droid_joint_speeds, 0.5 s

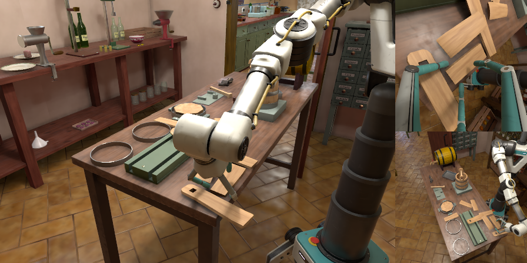R joints 69 -22 -114 21 95 -102 -117, 528 6 25, -39 -44 -81, -91 35 24, 73, tips 0 -43 200, 38 22 200, -36 22 199. Torso joints 454. Base. Camera 767 610 517, -24 -86 -45, -96 27 0

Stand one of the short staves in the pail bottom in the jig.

[0.00, 0.07, 0.15, 0.13, -0.13, -0.03, 0.07, 0.57, 0.000, 0.000, 0.000, 0.000, 0.000, 0.000, -0.006, 0.000, 0.000, -0.001, 0.000, 0.000, 0.000]
